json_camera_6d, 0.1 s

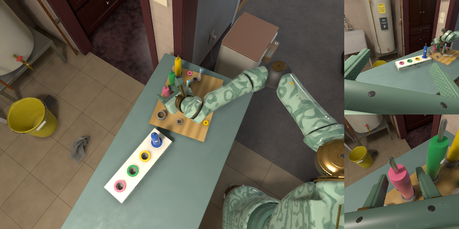R -28 -91 916, -54 -36 76, 74 -63 22, 51. L 39 515 415, -51 -77 39, 84 -35 41, 110. Base. Camera 1781, -3 -36 -93
{"right": {"position": [-0.028, -0.091, 0.916], "rotation": [-0.401, -0.687, -0.606, 0.744, -0.630, 0.223], "gripper": 0.051}, "left": {"position": [0.039, 0.515, 0.415], "rotation": [0.177, -0.532, -0.828, 0.844, -0.351, 0.406], "gripper": 0.110}, "base": [0.000, 0.000, 0.000]}

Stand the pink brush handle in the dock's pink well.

{"right": {"position": [-0.028, -0.091, 0.917], "rotation": [-0.400, -0.687, -0.607, 0.744, -0.630, 0.223], "gripper": 0.011}, "left": {"position": [0.039, 0.515, 0.415], "rotation": [0.177, -0.532, -0.828, 0.844, -0.351, 0.406], "gripper": 0.110}, "base": [0.000, 0.000, 0.000]}
